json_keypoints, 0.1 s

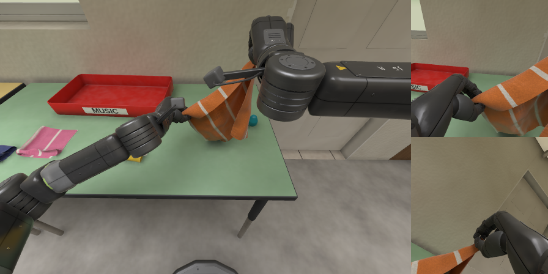R 563 -117 355, 79 -11 -60, 61 -1 80, 0, tips 15 45 121, 21 54 124, 4 55 124, -12 52 122, -28 54 109. L 558 58 161, 45 -55 -70, -88 -38 -27, 0, tips 15 -42 122, 21 -55 125, 4 -53 124, -13 -50 122, -27 -51 110. Base. Head 0 40. Camera 141 0 513, 68 0 -74, 0 -100 0
{"right": {"points": [468.5, -104.0, 427.2, 557.4, -116.6, 346.9, 569.5, -116.7, 362.8], "thumb": [15.2, 45.4, 121.3], "index": [21.3, 54.1, 124.3], "middle": [4.0, 55.3, 124.2], "ring": [-12.5, 51.6, 121.9], "little": [-28.1, 53.7, 109.2]}, "left": {"points": [504.0, 123.9, 245.4, 549.3, 54.2, 158.3, 567.0, 61.8, 163.7], "thumb": [15.0, -42.2, 122.4], "index": [20.8, -54.9, 125.2], "middle": [4.0, -52.7, 124.4], "ring": [-12.8, -49.9, 121.6], "little": [-27.4, -51.4, 109.6]}, "base": [0.0, 0.0, 0.000], "head": [0.001, 0.698]}

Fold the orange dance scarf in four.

{"right": {"points": [476.4, -111.1, 423.2, 564.1, -120.0, 341.1, 576.5, -120.0, 356.8], "thumb": [15.9, 50.3, 119.5], "index": [20.5, 49.8, 122.7], "middle": [4.2, 53.5, 123.4], "ring": [-12.5, 51.5, 122.0], "little": [-28.0, 53.7, 109.3]}, "left": {"points": [515.7, 137.3, 269.6, 558.7, 76.4, 175.0, 576.7, 82.0, 181.7], "thumb": [15.9, -50.7, 119.4], "index": [20.3, -47.6, 122.3], "middle": [4.1, -51.0, 123.7], "little": [-27.2, -51.0, 109.5]}, "base": [0.0, 0.2, 0.000]}
